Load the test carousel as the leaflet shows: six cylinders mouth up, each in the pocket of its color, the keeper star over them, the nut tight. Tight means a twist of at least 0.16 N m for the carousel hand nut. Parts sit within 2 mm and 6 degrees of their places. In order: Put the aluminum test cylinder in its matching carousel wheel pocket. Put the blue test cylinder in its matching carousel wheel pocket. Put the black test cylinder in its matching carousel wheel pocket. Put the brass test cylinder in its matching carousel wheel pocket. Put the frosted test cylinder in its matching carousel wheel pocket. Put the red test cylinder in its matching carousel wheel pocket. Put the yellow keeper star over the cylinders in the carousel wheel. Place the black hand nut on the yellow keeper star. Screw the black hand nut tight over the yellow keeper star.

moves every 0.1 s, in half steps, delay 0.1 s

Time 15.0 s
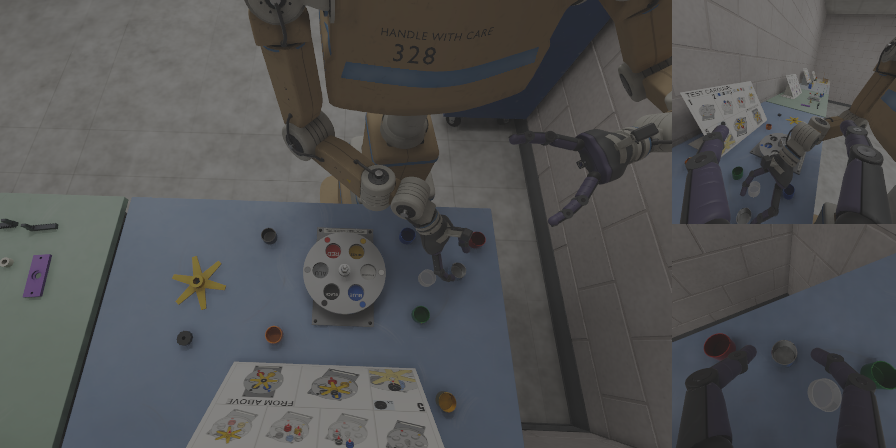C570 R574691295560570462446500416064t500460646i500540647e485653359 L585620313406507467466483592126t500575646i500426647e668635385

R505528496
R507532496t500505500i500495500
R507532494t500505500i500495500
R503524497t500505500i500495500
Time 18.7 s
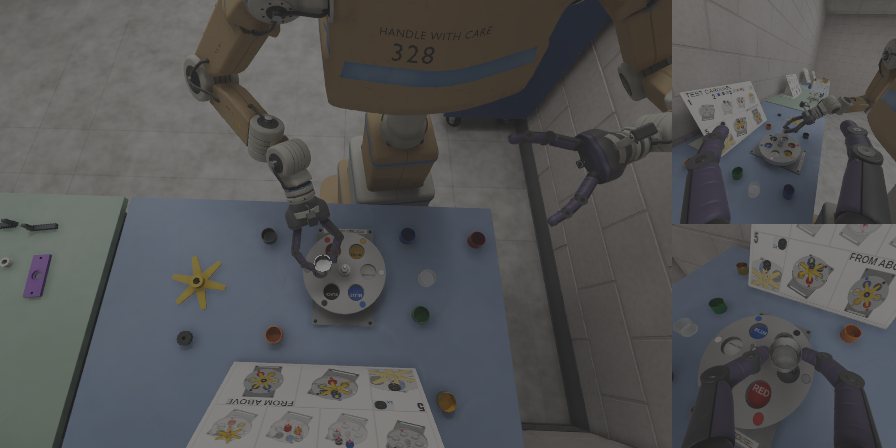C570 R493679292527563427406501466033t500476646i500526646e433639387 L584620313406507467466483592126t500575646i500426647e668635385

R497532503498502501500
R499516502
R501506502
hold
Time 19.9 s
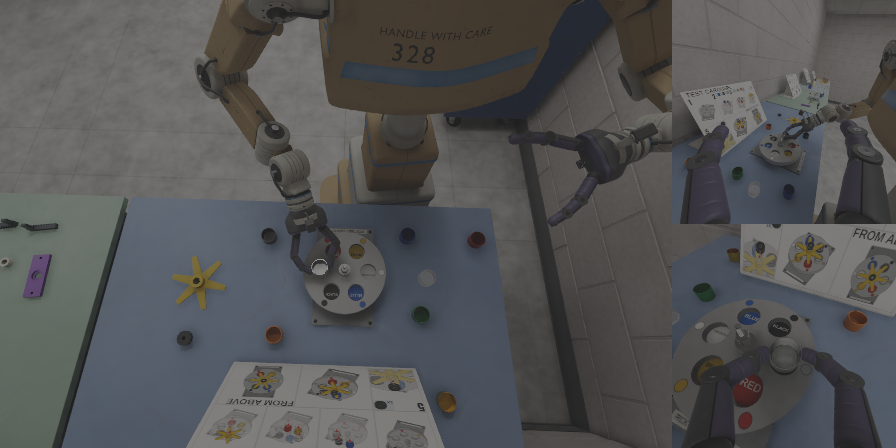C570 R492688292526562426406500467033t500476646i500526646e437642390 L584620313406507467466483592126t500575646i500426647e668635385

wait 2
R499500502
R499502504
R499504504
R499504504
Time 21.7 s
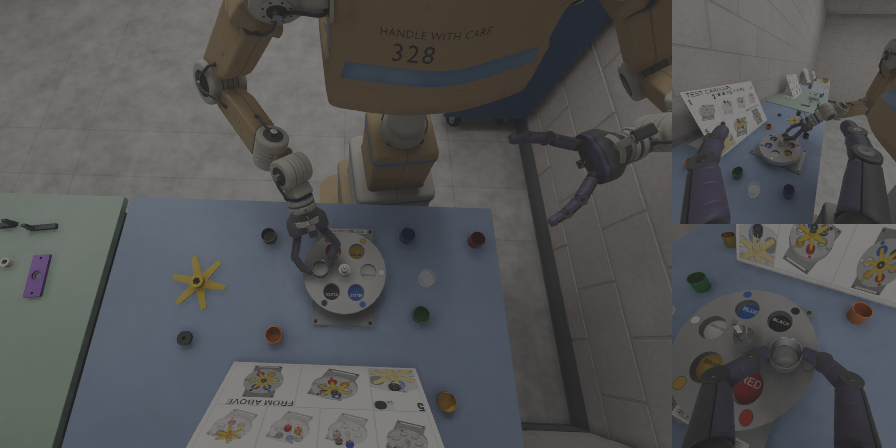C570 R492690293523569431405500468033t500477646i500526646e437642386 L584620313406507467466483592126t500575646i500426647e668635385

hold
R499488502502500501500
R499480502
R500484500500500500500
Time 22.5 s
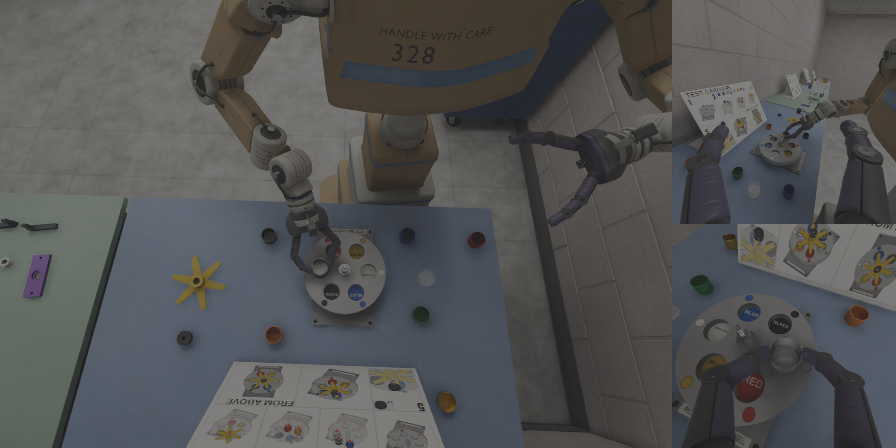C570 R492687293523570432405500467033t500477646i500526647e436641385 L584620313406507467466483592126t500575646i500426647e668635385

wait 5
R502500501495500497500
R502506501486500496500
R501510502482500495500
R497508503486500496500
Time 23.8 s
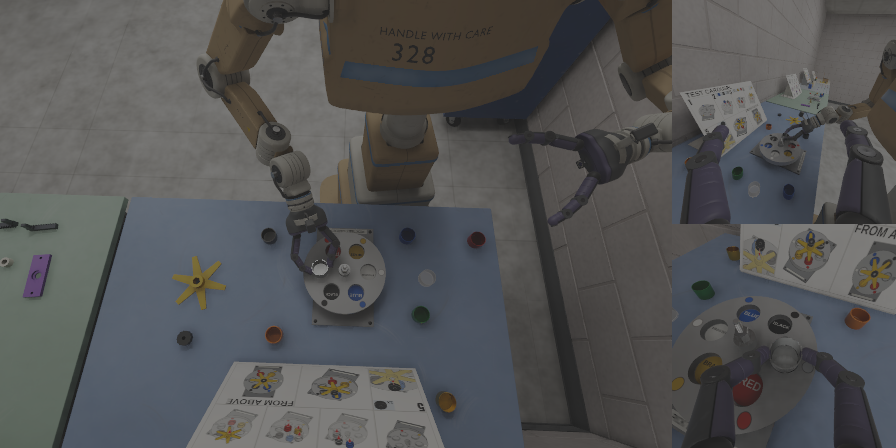C570 R492690293526562426406500467033t500477646i500526647e438642391 L584620313406507467466483592126t500575646i500426647e668635385

R502500499511500503500
R499502498509500504500
R499504498507500504500
R500506500505500503500
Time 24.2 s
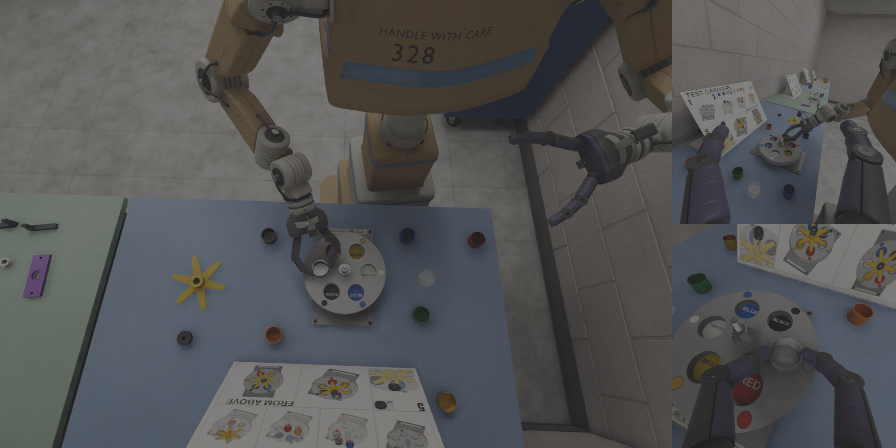C570 R492691292524567430406500467033t500477646i500526647e438642388 L584620313406507467466483592126t500575646i500426647e668635385

R501506502504500501500
R501502502
R500500500
hold
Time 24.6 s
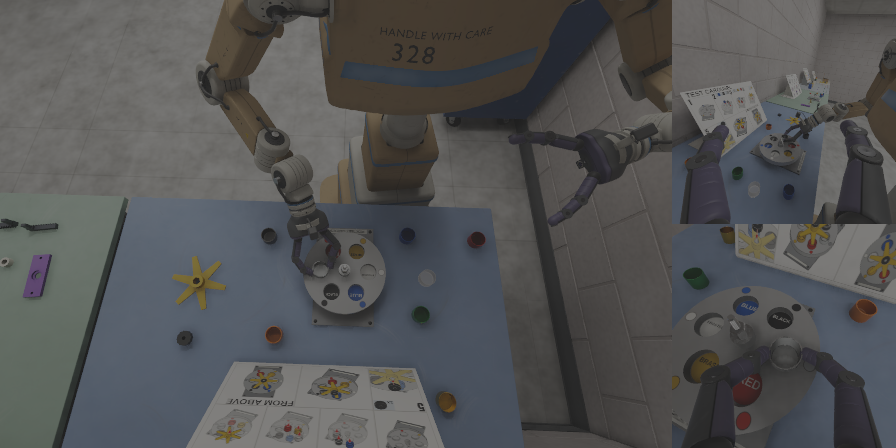C570 R492692292524569432405500467033t500477646i500526646e438643386 L584620313406507467466483592126t500575646i500426647e668635385

hold
R501498502
hold
Rt500512496i500479493
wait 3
R500496500t500507498i500488497
Rt500501500i500499500
R501494502t500498500i500502500
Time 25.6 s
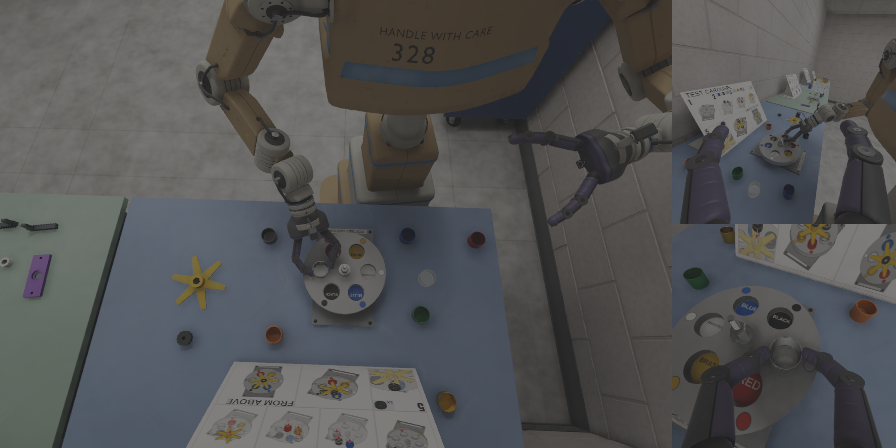C570 R492692292523569432406500467034t500476646i500527647e438643386 L584620313406507467466483592126t500575646i500426647e668635385

R499494502t500496500i500504500
R499490502t500489500i500508500
R501482502t500484500i500514500
R501466502t500488500i500509500
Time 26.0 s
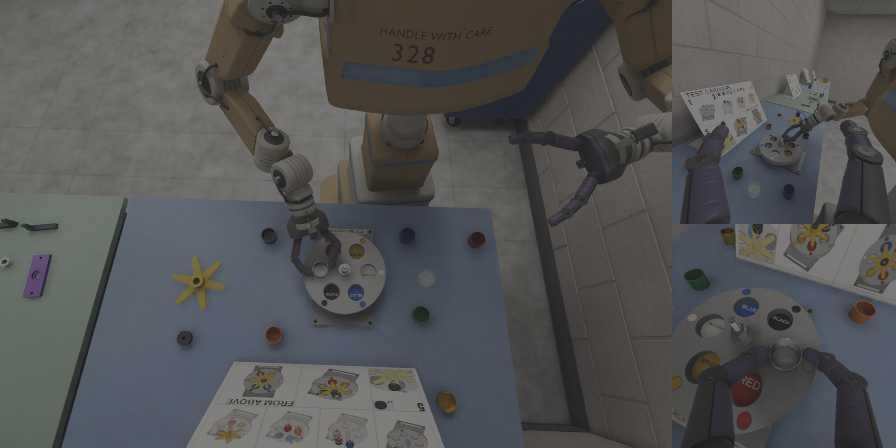C570 R492691292524569432406500467043t500471646i500531647e438643386 L584620313406507467466483592126t500575646i500426647e668635385

R503450503500498500500
R525446514500490500500
R550450527500482500500
R568470539502474501500
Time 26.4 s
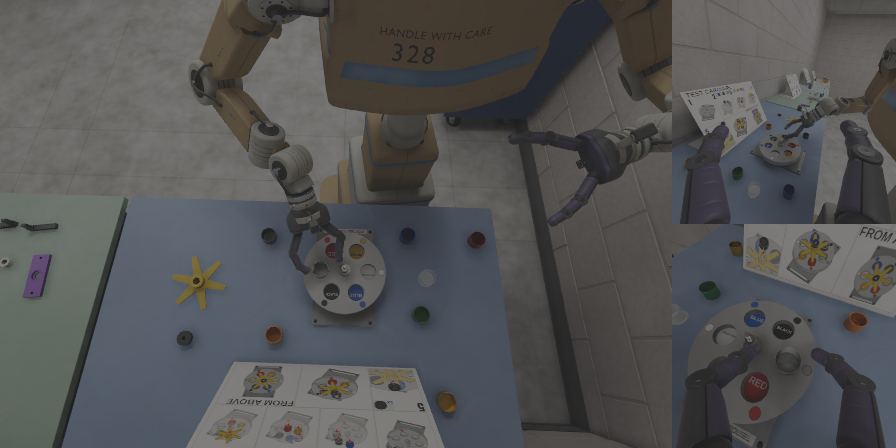C570 R495682293526569432407500464064t500460646i500540647e435641384 L584620313406507467466483592126t500575646i500426647e668635385

R579492543502470501500
R584506544502468499500
R587512548504466501500
R587514548504466501500
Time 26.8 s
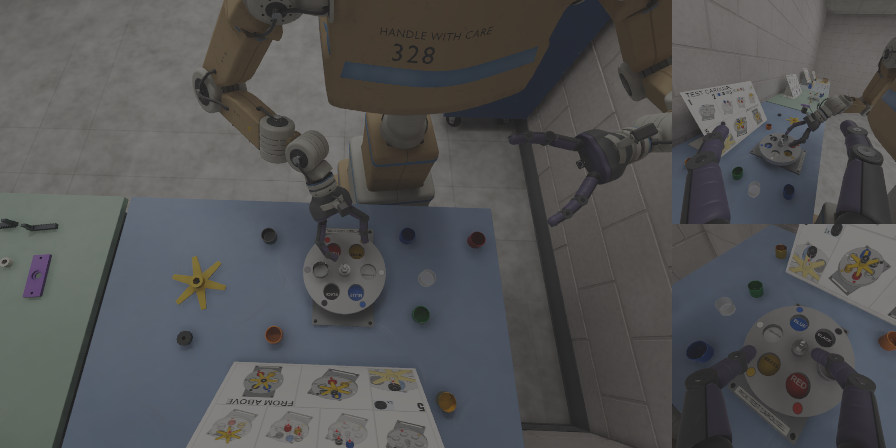C570 R511679302538570440416499446064t500459646i500540647e438643381 L584620313406507467466483592126t500575646i500426647e668635385

R586514546502466501500
R586516546502466501500
R581518543502470501500
R573526537502474499500
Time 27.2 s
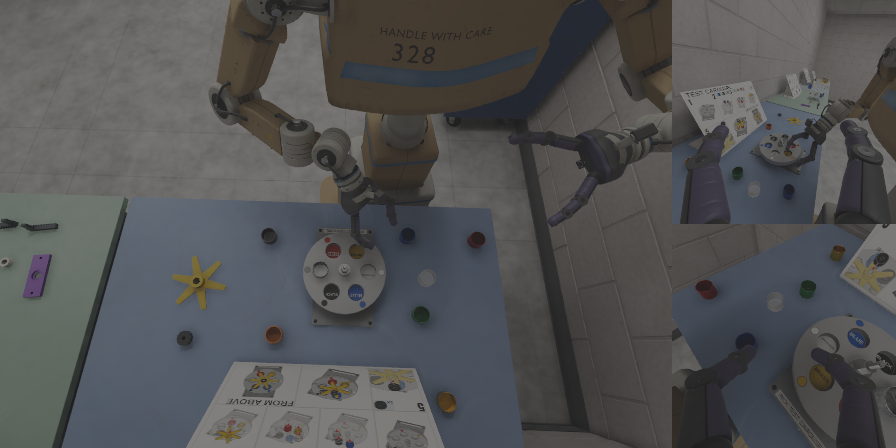C570 R530682312550572452432499427064t500459646i500540647e446648377 L584620313406507467466483592126t500575646i500426647e668635385

R560530528502478499500
R540530517502486499500
R519526507500494500500
R507516502
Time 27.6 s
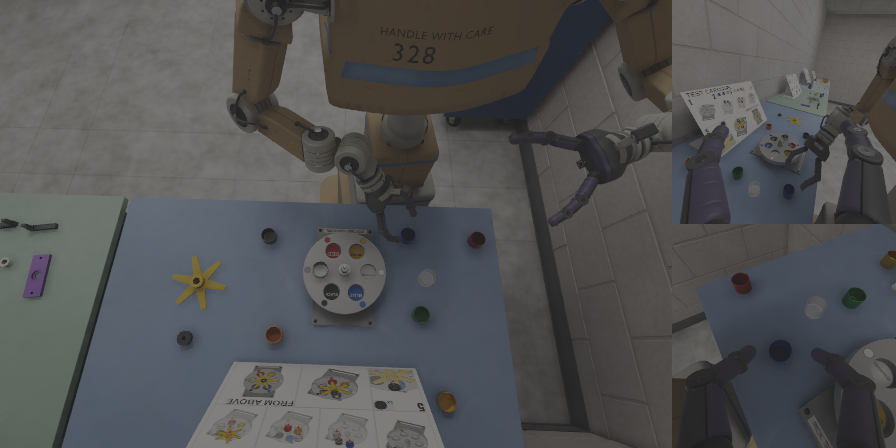C570 R544689318557573462444500417064t500459646i500540647e455652376 L585620313406507467466483592126t500575646i500426647e668635385

R501506502
hold
hold
R498498501
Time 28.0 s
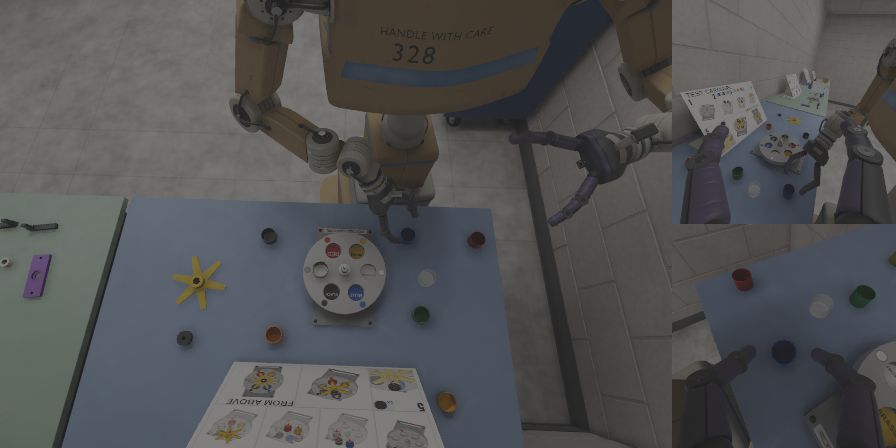C570 R545691318557573462445500417064t500459646i500540647e455652377 L585620313406507467466483592126t500575646i500426647e668635385

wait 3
R502514499t500505500i500495500
R505528496e505502494
R507532496t500505500i500495500
R507532496t500505500i500495500
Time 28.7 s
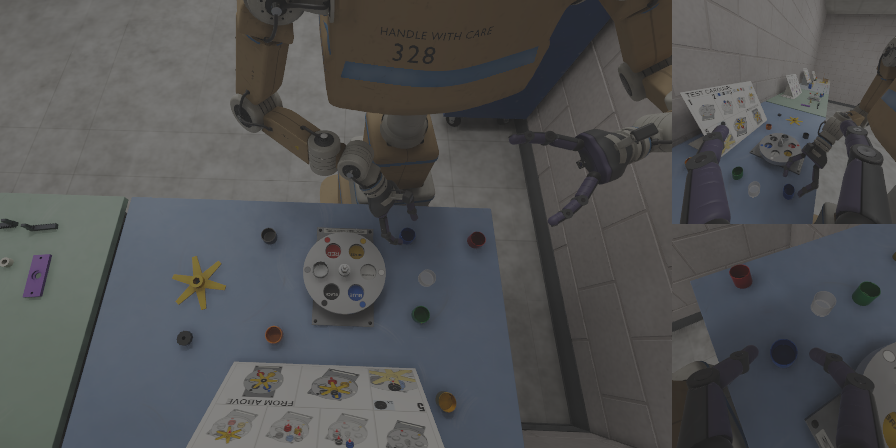C570 R545695317557573462445500417058t500463646i500537647e456652376 L585620313406507467466483592126t500575646i500426647e668635385

R506524498t500505500i500495500
R502516499t500505500i500495500
R500506500t500505500i500495500
Rt500505500i500494500
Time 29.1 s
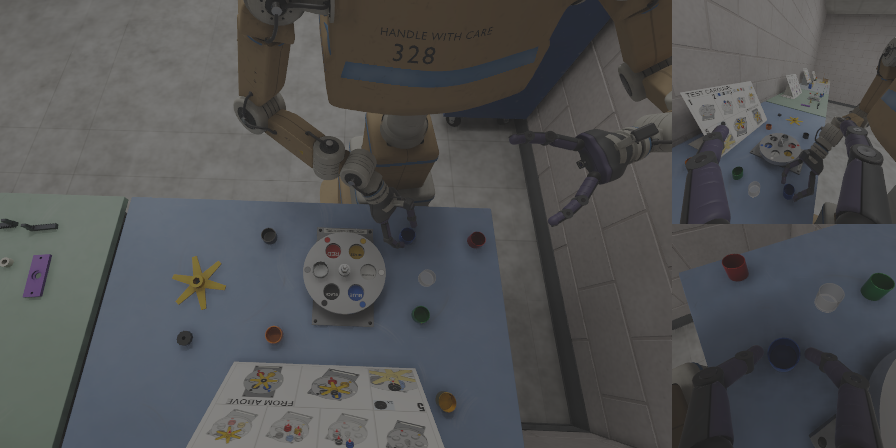C570 R547700316557573462445500417047t500469646i500532647e457653376 L585620313406507467466483592126t500575646i500426647e668635385

Rt500505500i500494500
Rt500505500i500494500
Rt500501500i500499500
R499500502t500505498i500491497
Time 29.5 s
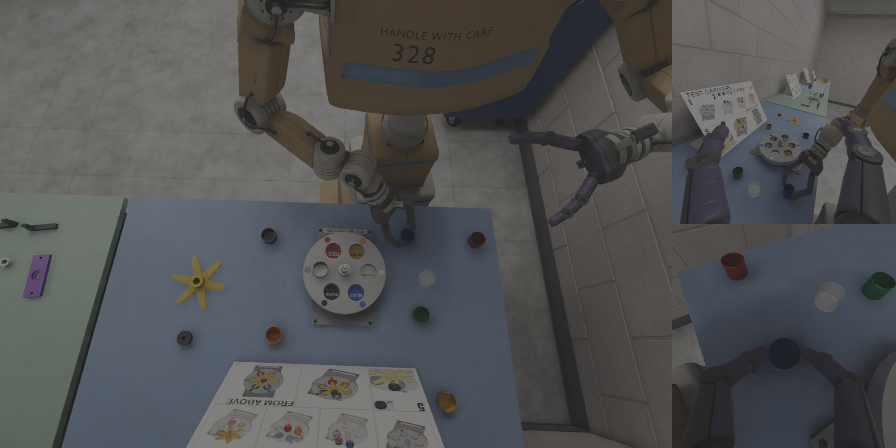C570 R547701316557573462445500417036t500474646i500527647e457653376 L585620313406507467466483592126t500575646i500426647e668635385

Rt500510497i500484495
Rt500514496i500479493
Rt500513496
Rt500514496
Rt500509497i500486496
Rt500506499i500491498
hold
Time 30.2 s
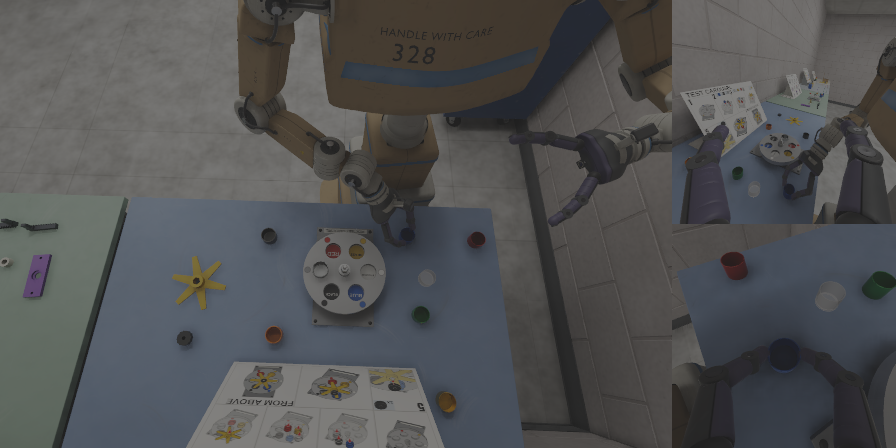C570 R547701316557573462445500417034t500474646i500525647e458653376 L585620313406507467466483592126t500575646i500426647e668635385

hold
R498484501
R496468501
R490454493500504500500
R480446483499508498500
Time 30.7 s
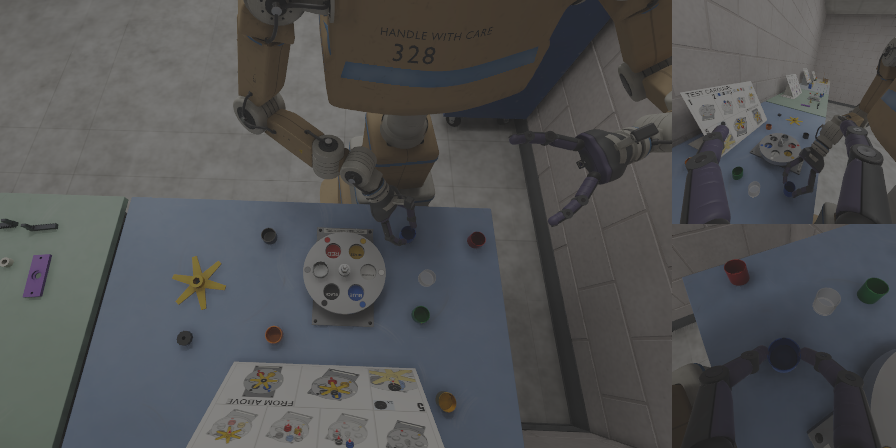C570 R546695316556573461444500417033t500475646i500524647e457653376 L585620313406507467466483592126t500575646i500426647e668635385

R464448463497514497500
R446458445496522495500t500507498i500490498
R440470436496526495500i500491498
R436478431494526495500e475490486
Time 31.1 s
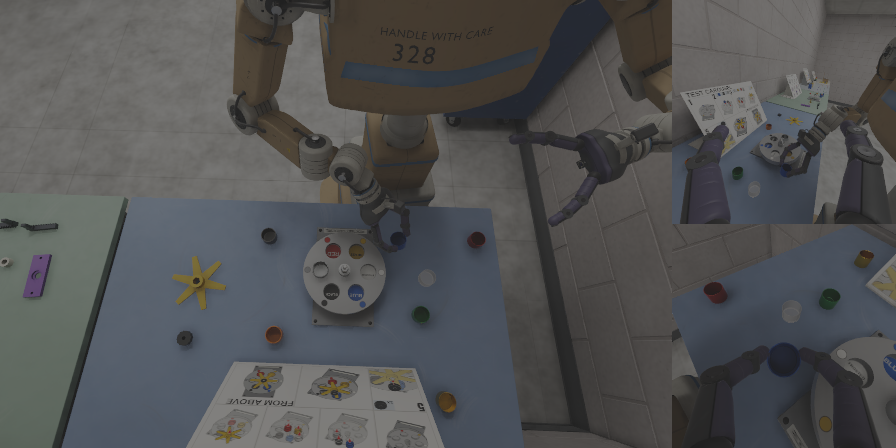C570 R536686304552570452432500426033t500475646i500524647e453651374 L585620313406507467466483592126t500575646i500426647e668635385

R434482432494526495500e475488486
R434486432494526495500e480490489
R435488434495526497500e486494489
R437492435495524497500e490496488
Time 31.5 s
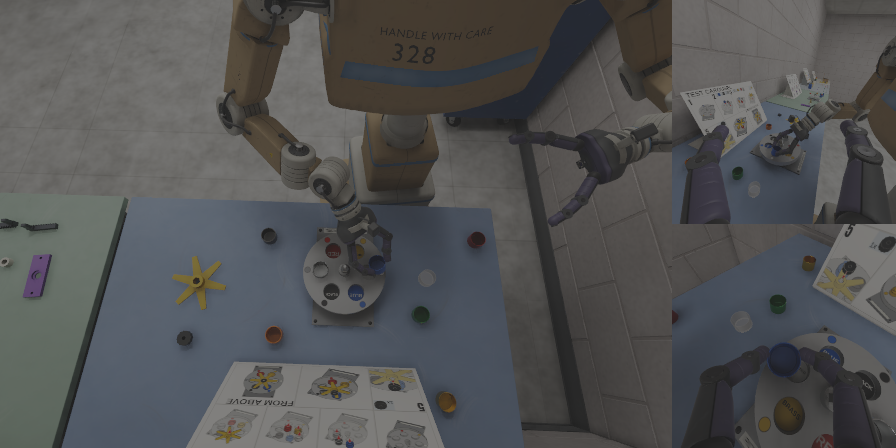C570 R522684289544567440420500441033t500475646i500525647e448649371 L584620313406507467466483592126t500575646i500426647e668635385

R446502443496520499500e495496489
R459512460498516501500i500490497
R475518478
R492518494498504501500
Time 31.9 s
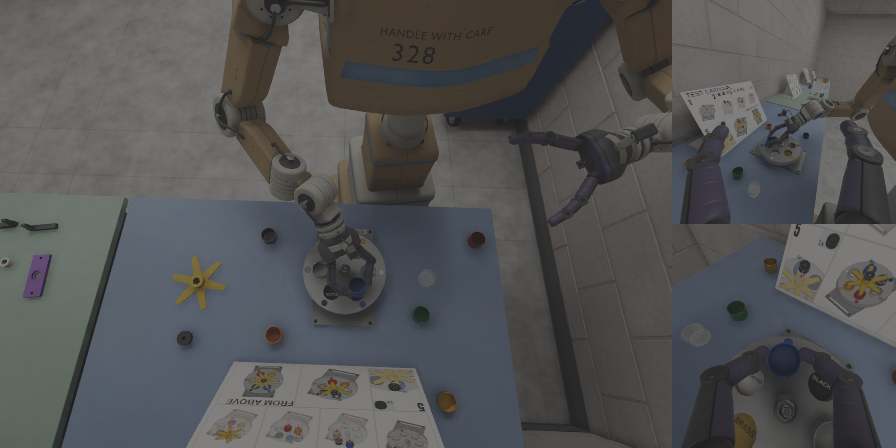C570 R513685279538566435413500450033t500475646i500524647e447648369 L584620313406507467466483592126t500575646i500426647e668634385

R498512501i500491498
hold
hold
hold
R502498499505500503500
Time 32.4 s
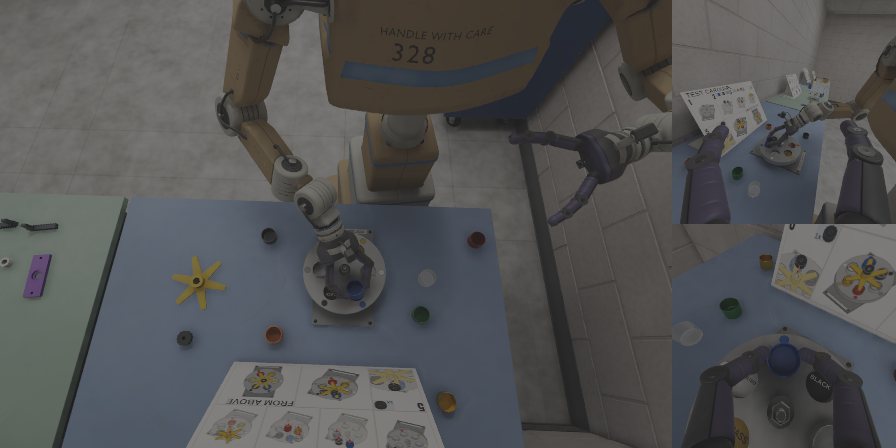C570 R513688279537565434413499451033t500475646i500525647e448649370 L584620313406507467466483592126t500575646i500426647e668634385

R503498497511500509500
R505500494516500512500
R505502494518500511500t500507498i500490497
R501502498515500510500
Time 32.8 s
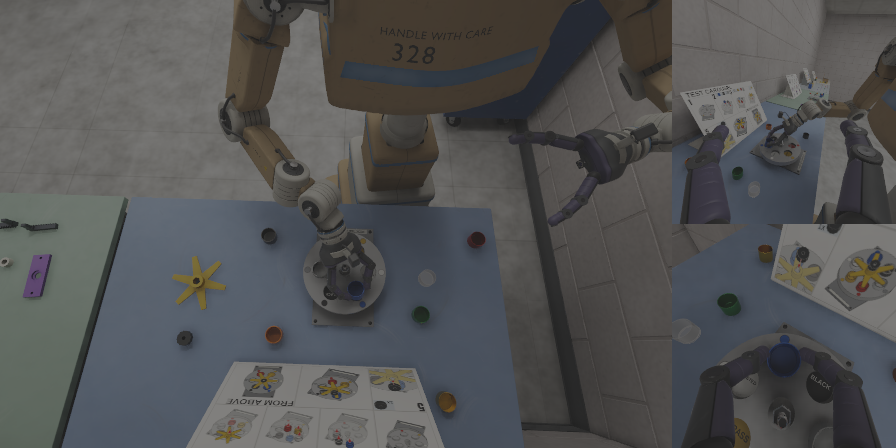C570 R513688278533572439413498451033t500475646i500525647e451649365 L584620313406507467466483592126t500575646i500426647e668634385

R497502503510500505500t500508497i500488496
R499502504509500504500t500507498i500490497
R500502500510500505500t500506498i500491498
R501502498510500505500
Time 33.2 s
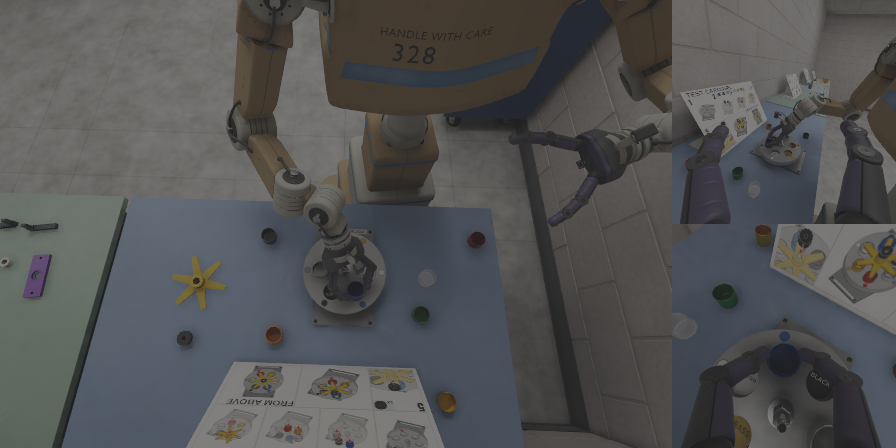C570 R513689278529578445413498451032t500476646i500524646e455650360 L584620313406507467466483592126t500575646i500426647e668634385

R502504499509500504500
R500506500507500502500
R500508500
R500506500502500501500e499496488
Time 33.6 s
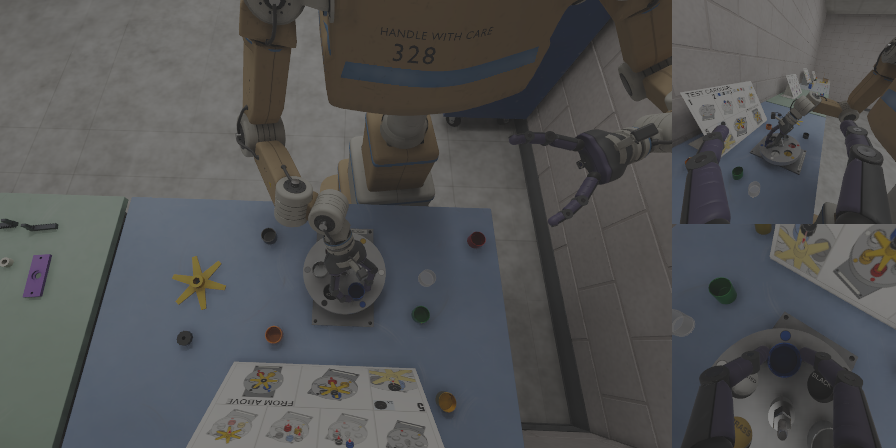C570 R514691277527583450413498451033t500476646i500525647e460650357 L585620313406507467466483592126t500575646i500426647e668634385

Re499498490
Rt500507498i500489497
hold
Rt500508498i500487496
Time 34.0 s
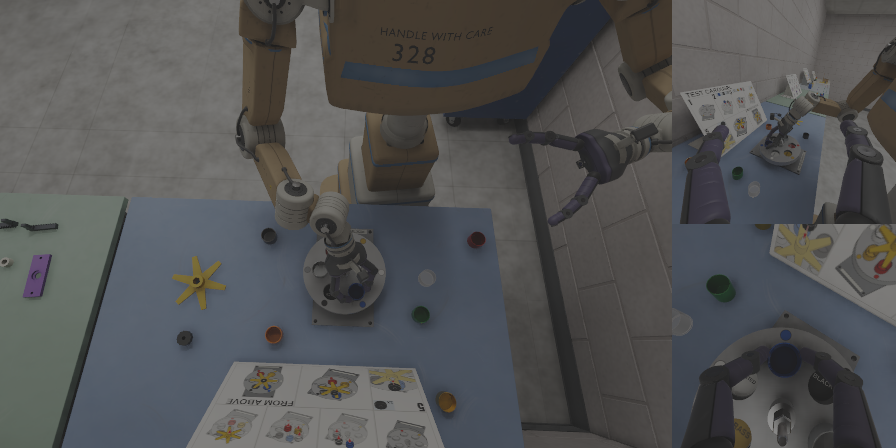C570 R514692277526583451413498451032t500476646i500525647e460650355 L584620313406507467466483592126t500575646i500426647e668635385

Rt500504499i500493498
R499498502t500499500i500500501
R499496502t500498500i500502500
Rt500496500i500504500
R498492501t500490500i500510499
R498484501t500483500i500517499
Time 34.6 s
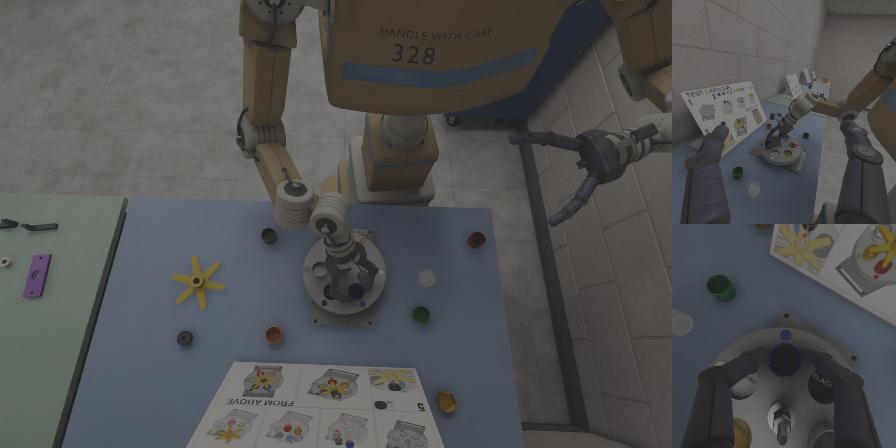C570 R514692277526583451413498451037t500473646i500527647e460650355 L584620313406507467466483592126t500575646i500426647e668635385

R499468502t500486500i500514500
R495450504t500492500i500508500
R478442504495500504500e523492466
R454446507488500508500e441468457
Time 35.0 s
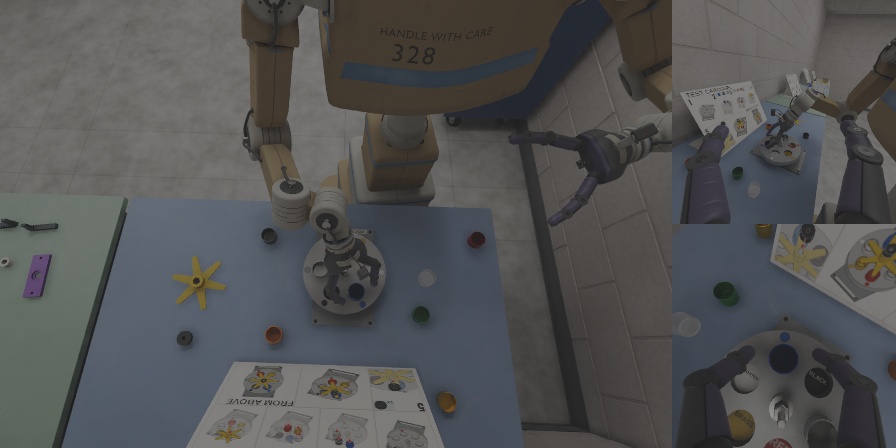C570 R513685277526583451413498451068t500457646i500542647e466651354 L584620313406507467466483592126t500575646i500426647e668635385

R434456511484498511500e406466478
R414464519483502513500e417476516
R404468522480508516500e422482548
R406472521480518510500e431490577
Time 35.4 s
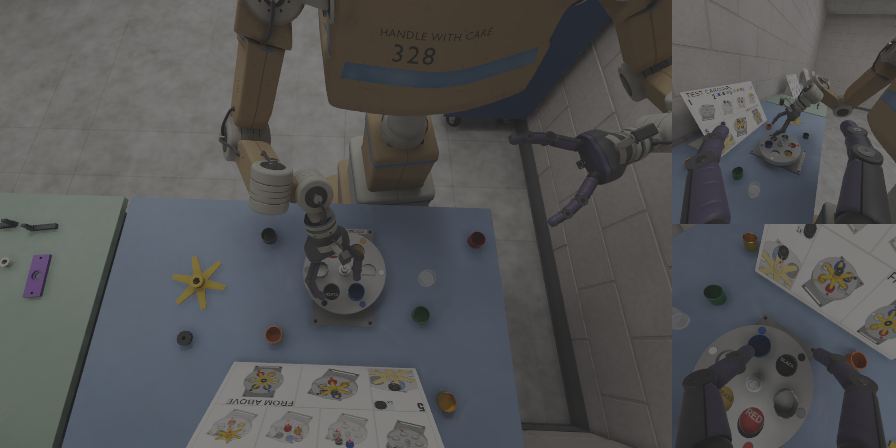C570 R500675279520578441413486452069t500457646i500542647e451646351 L584620313406507467466483592126t500575646i500426647e668634385

R416478518484526501500e455502603
R425480516486530496500e471502613
R435480513487532491500e480496604
R443480511488534489500e495496589
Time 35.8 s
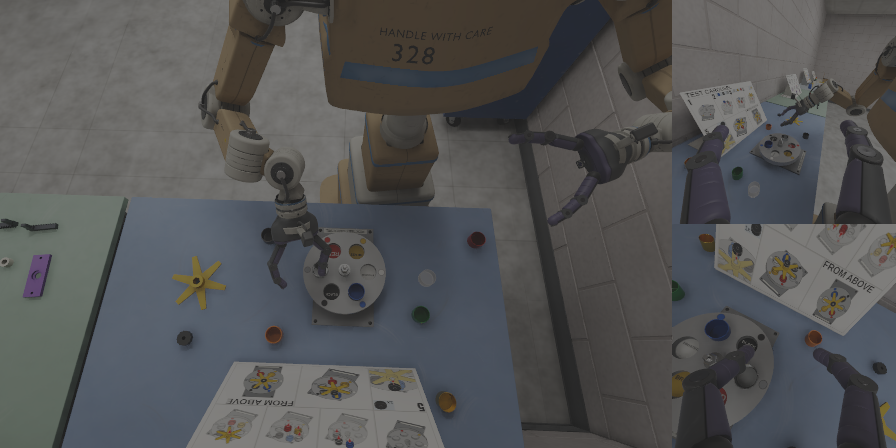C570 R482671283507571430407479469069t500457646i500542647e440645371 L584620313406507467466483592126t500575646i500426647e668634385

R446480509488534489500e514504571
R448482509490534486500e535514556
R446486509489534484500e551520546
R444486508488534487500e554520534
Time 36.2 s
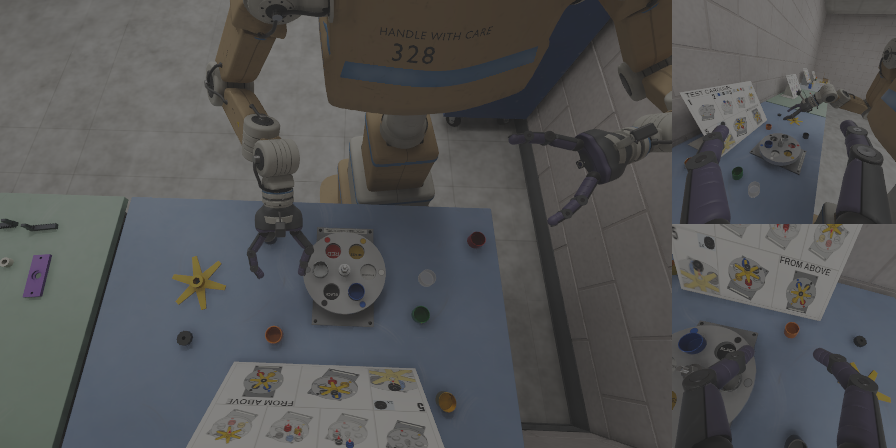C570 R472668285496566425401488494069t500457646i500542647e442646387 L584620313406507467466483592126t500575646i500426647e668635385

R442488509490534486500e553518526
R442490509493530490500e543514519
R446492509494524495500e528510511
R465494508498516499500e518506505
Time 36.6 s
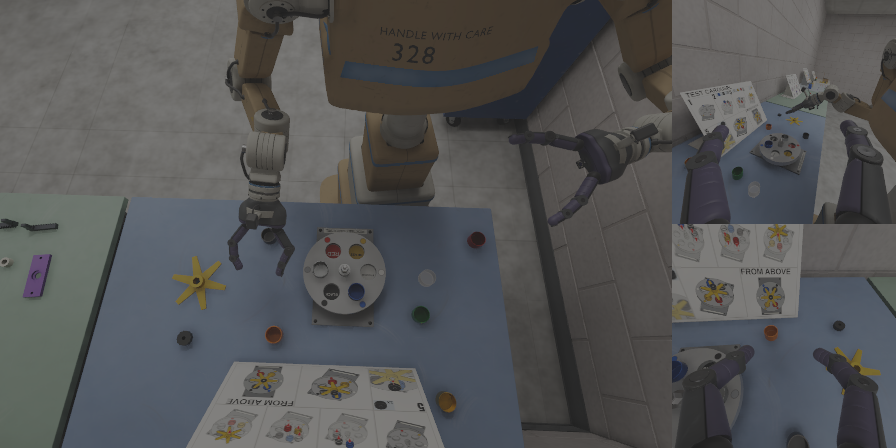C570 R460665286486562423402499517069t500457646i500542647e451649393 L584620313406507467466483592126t500575646i500426647e668635385

Re511504501
R494498502498502501500
hold
R496498501500500500500
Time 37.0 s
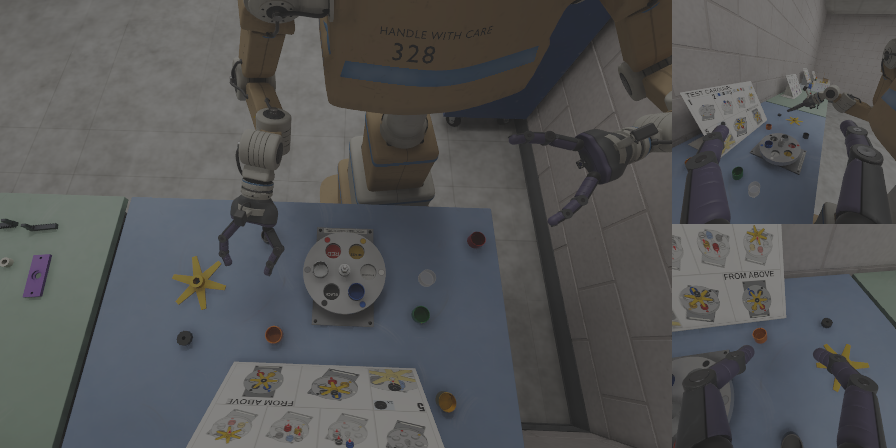C570 R456665287481561423403500524069t500457646i500542647e453649394 L584620313406507467466483592126t500575646i500426647e668634385

R498498501e503504497
hold
hold
hold
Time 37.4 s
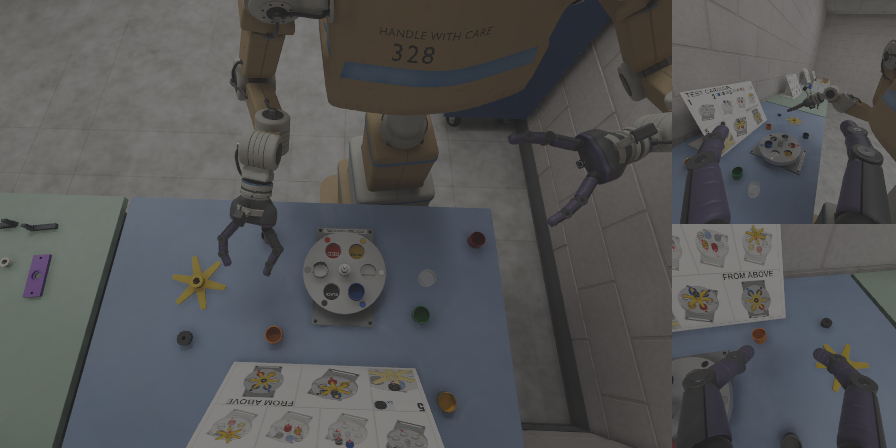C570 R456665287481561423403500524069t500457646i500542647e453649394 L584620313406507467466483592126t500575646i500426647e668635385

hold
B501498496
B503493485
B507485469
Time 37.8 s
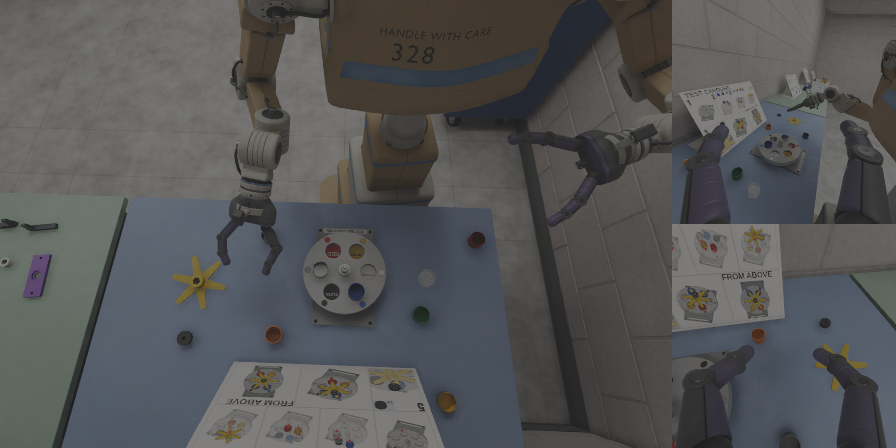C570 R455665288480561424403500525069t500457646i500542647e453649394 L583620313406507468467483593126t500575646i500426647e668635384

B510477455
B511472444
B513468435
B514466432
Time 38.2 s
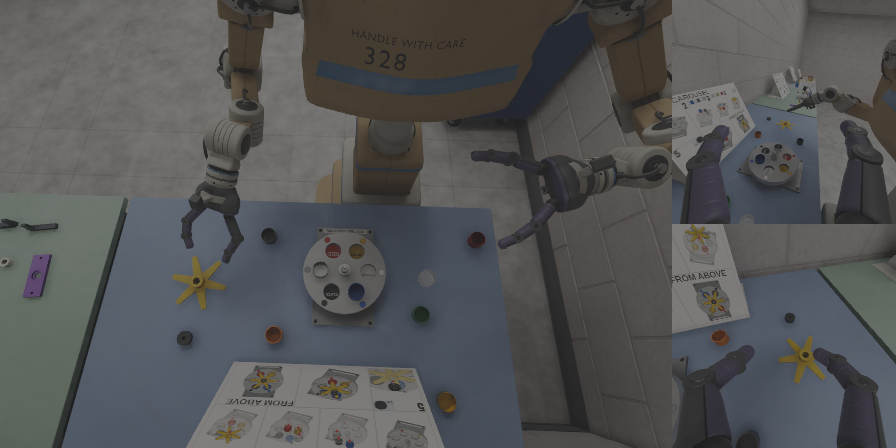C570 R426665299467561428409500541069t500457646i500542647e443649404 L557620301401507485484483597126t500575646i500426647e652635356

B513466434
B512469438
B511474447
B509480460
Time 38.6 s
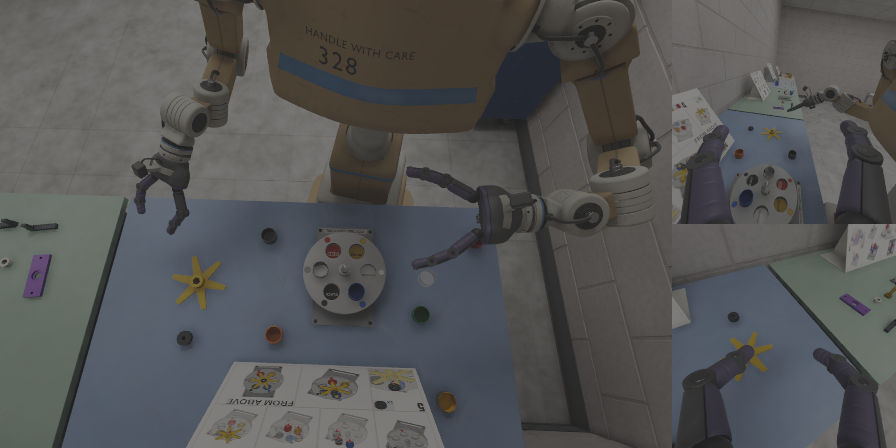C570 R401665315456562435417500556069t500457646i500542647e436649415 L530620295400507501500483599126t500575646i500426647e637635337

B505488477
hold
hold
hold
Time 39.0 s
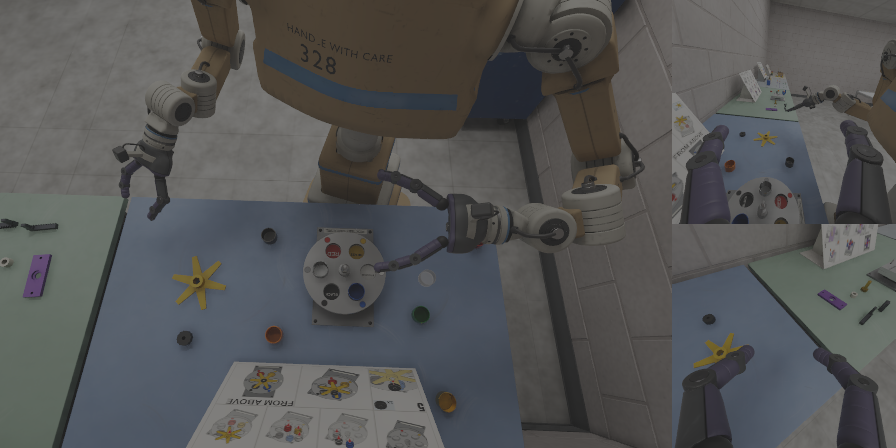C570 R393665322452561437420500561069t500457646i500542647e433649420 L521620294400507507506483598126t500575646i500426647e627634327

hold
hold
hold
hold
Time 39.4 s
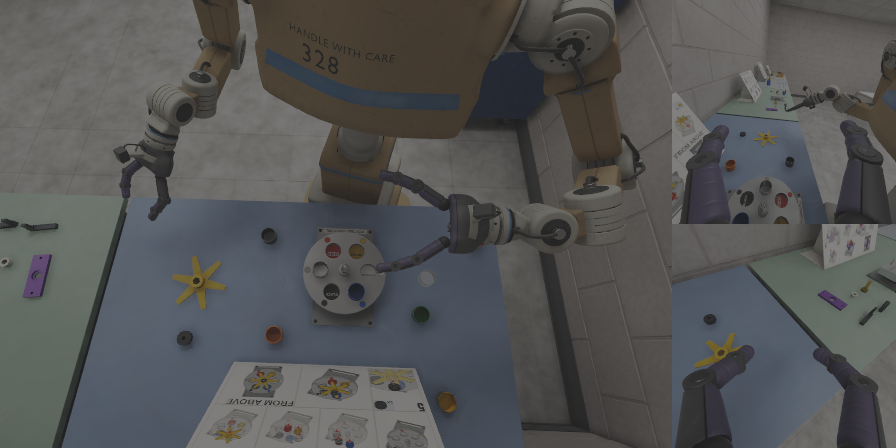C570 R393665321452561437420500561069t500457646i500542647e433649420 L521620294400507507506483598126t500575646i500426647e627635327

R520502503500494500500t500502500i500498500
R542508502500488500500t500504500i500495500
R561514503502480499500t500501500i500499500
R576520503505472496500t500505500i500492500
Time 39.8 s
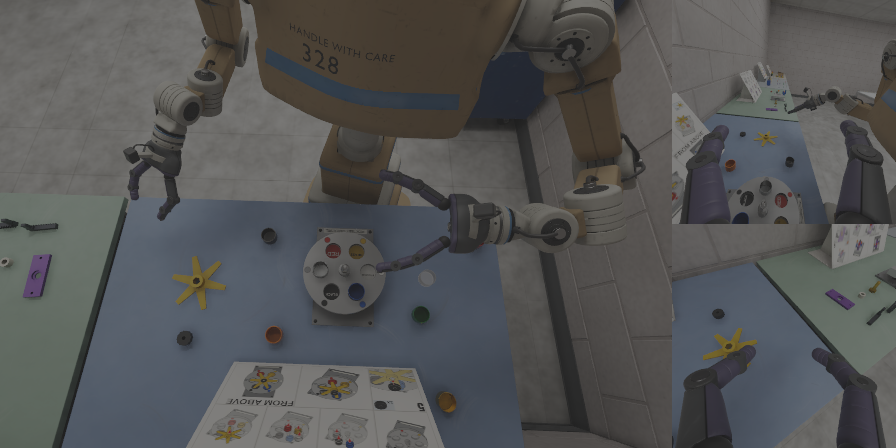C570 R399667321456562435417500555064t500459646i500540647e435649422 L521620294400507507505483598126t500575646i500426647e627635327

R582520503505466496500t500500501i500501500
R582520503505464496500t500499500i500501500
R584520502505462496500t500498500
R580520502505462496500
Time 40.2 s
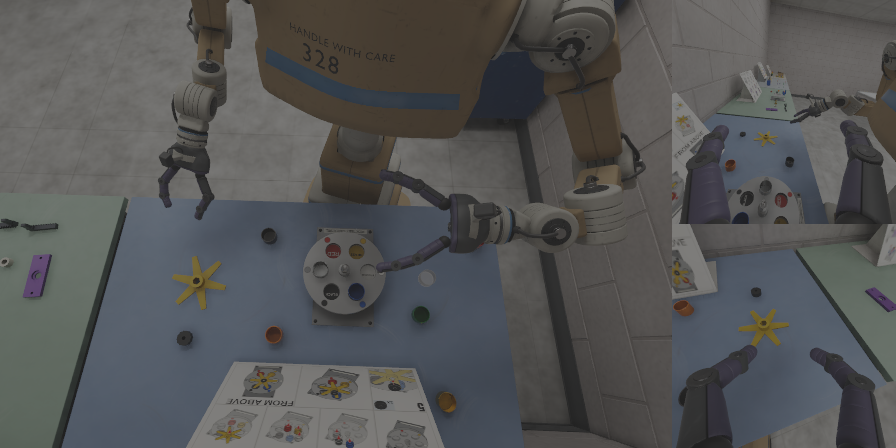C570 R419672321477566428405499530064t500459646i500539647e423641430 L521620294400507507505483598126t500575646i500426647e627635327

R578520502506464498500
R576520503506464498500
R576518503506462498500
R574520503506462498500
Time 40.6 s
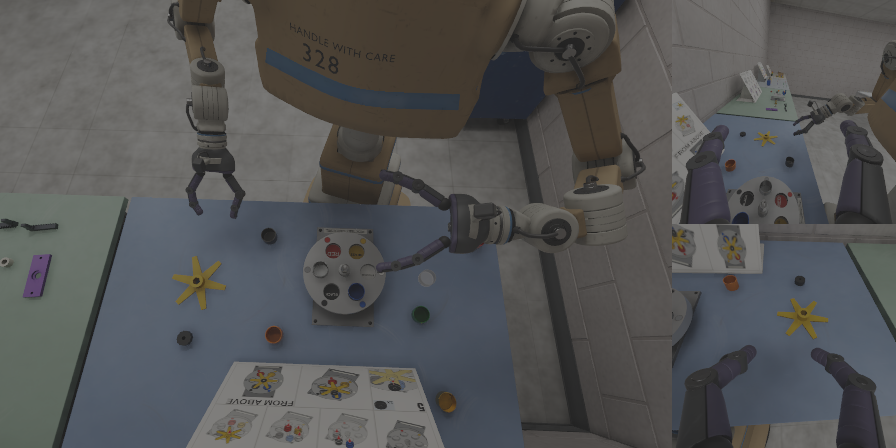C570 R434676321494568427400499507064t500459646i500540647e417639429 L521620294400507507505483598126t500575646i500426647e627635327

R570522503506462498500
R569528501508462498500
R562536497506466498500
R555544494506470500500
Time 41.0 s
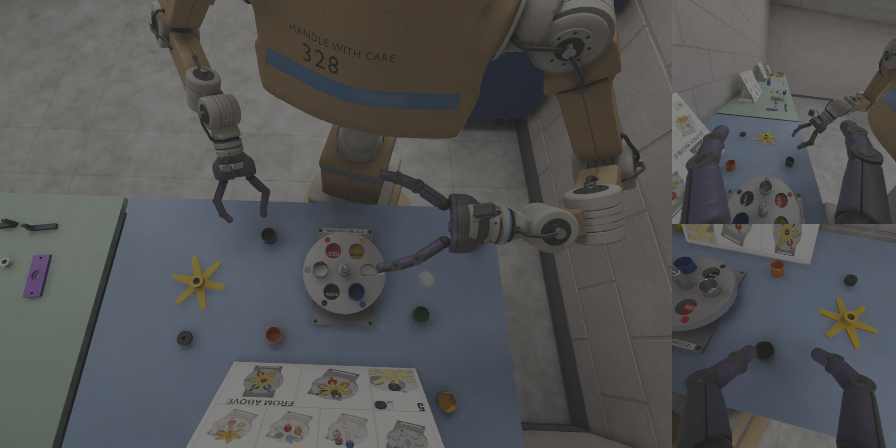C570 R449682321513572432402499480064t500459646i500540647e408637421 L521620294400507507505483598126t500575646i500426647e627635327

R538542493504480499500
R517534493
R505520496500496500500
R502508499
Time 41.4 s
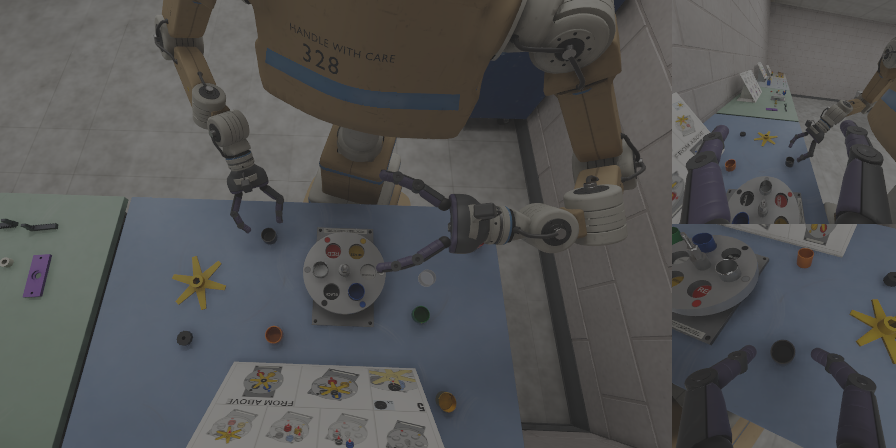C570 R456691319521573435405500469064t500459646i500540647e410641416 L521620294400507507505483598126t500575646i500426647e627635327

hold
hold
hold
R501512498t500505500i500495500
R504528493
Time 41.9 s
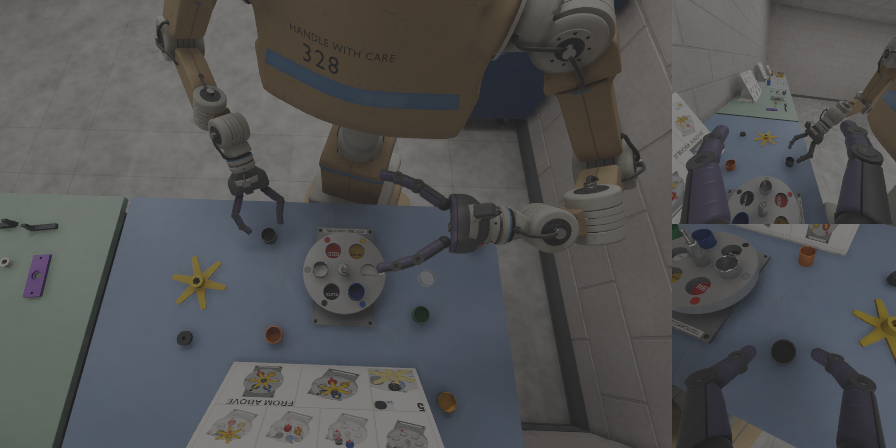C570 R456691319522573435405500468064t500459646i500540647e410641416 L521620294400507507505483598126t500575646i500426647e627635327

R504534491t500505500i500495500
R504532493t500505500i500495500
R503524495t500505500i500495500
R503514497t500505500i500495500
